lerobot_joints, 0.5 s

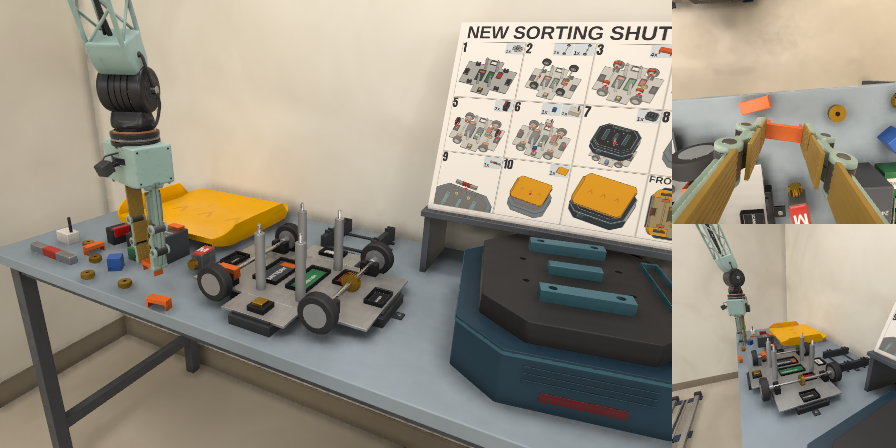R joints -22 43 115 0 21 34, 676 258 101, 1 1 -100, 22 98 1, 47. Torso joints 168. Base. Camera 52 -495 510, 84 42 -34, 46 -89 3
{"j1.pos": -21.8, "j2.pos": 43.0, "j3.pos": 115.4, "j4.pos": 0.1, "j5.pos": 20.7, "j6.pos": 34.3, "grip.pos": 27, "t1.pos": 167.5, "forward.pos": 0.0, "left.pos": 0.0, "turn_left.pos": 0.0}

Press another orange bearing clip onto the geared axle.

{"j1.pos": -12.2, "j2.pos": 36.8, "j3.pos": 115.1, "j4.pos": 0.1, "j5.pos": 28.1, "j6.pos": 20.7, "grip.pos": 20, "t1.pos": 167.5, "forward.pos": -0.1, "left.pos": 0.0, "turn_left.pos": 0.0}
